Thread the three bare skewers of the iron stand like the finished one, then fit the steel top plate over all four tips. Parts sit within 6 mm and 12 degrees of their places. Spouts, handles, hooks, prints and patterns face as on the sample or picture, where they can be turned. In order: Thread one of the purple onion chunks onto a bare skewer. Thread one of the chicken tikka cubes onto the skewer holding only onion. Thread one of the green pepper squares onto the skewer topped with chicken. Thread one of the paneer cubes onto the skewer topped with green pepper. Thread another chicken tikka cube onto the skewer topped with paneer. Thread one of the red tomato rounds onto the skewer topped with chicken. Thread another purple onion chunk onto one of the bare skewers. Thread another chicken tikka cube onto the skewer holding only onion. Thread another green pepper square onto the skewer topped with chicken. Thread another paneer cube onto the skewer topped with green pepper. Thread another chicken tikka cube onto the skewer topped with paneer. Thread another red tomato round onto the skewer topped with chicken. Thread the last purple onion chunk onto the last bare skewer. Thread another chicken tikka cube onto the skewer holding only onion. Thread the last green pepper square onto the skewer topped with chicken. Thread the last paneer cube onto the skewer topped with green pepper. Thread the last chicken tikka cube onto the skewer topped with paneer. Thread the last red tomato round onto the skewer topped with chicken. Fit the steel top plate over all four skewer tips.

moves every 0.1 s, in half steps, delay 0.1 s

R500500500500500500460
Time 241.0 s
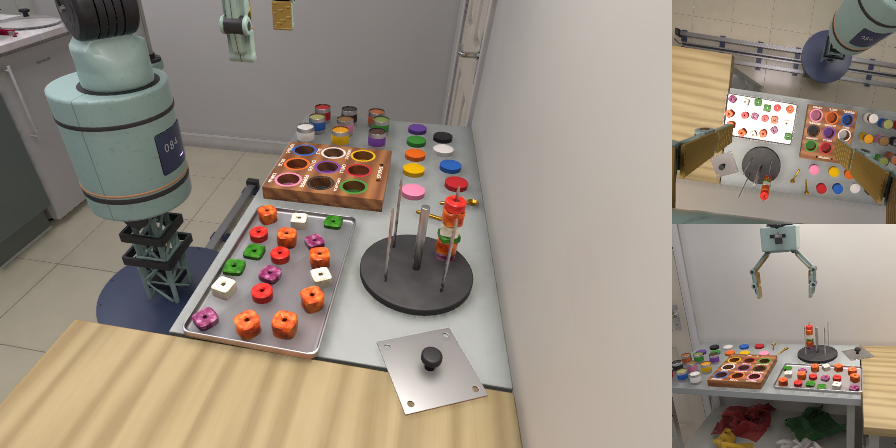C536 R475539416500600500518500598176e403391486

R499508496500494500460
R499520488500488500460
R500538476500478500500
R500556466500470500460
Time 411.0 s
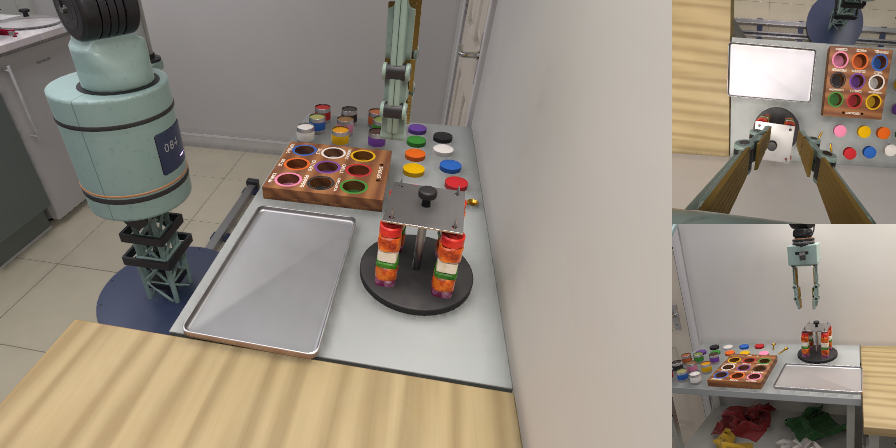C536 R522556397501600499525501597052e440415462

R497500502
hold
hold
hold
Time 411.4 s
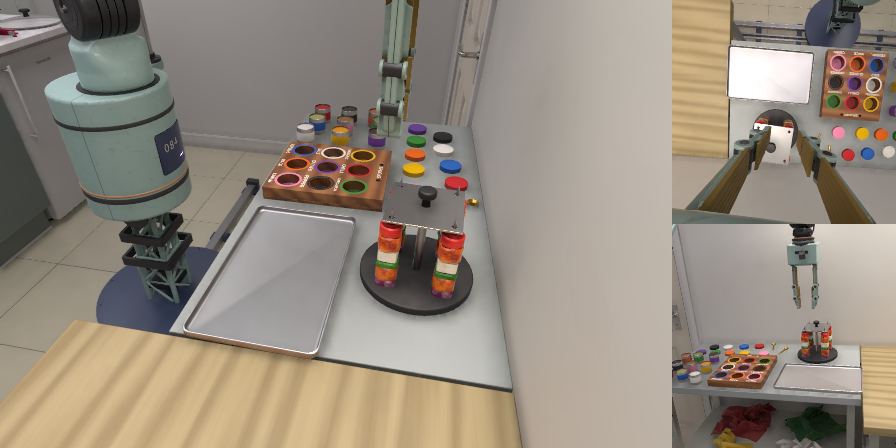C536 R522556397500600500525500597052e440415462

hold
hold
hold
hold
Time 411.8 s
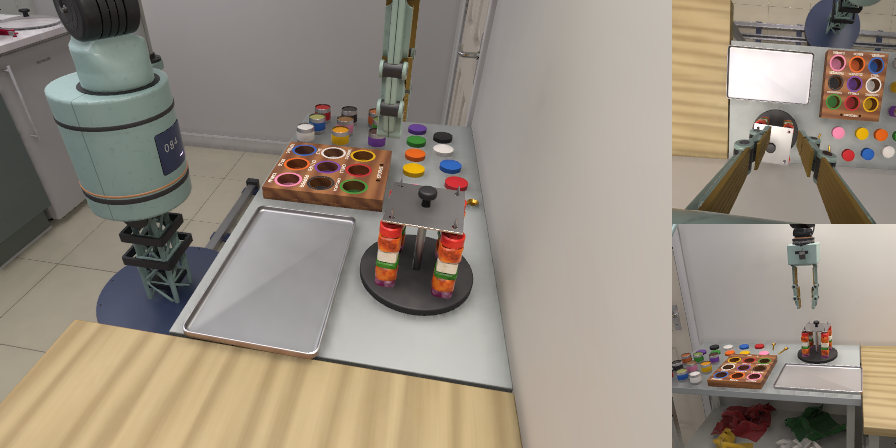C536 R522556397500600500525500597052e441416462

hold
hold
hold
hold
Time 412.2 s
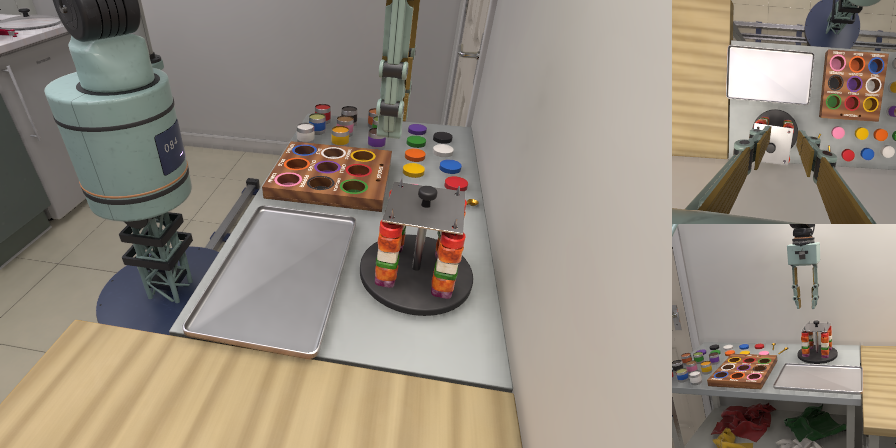C536 R522556397500600500525500597052e441416462

done
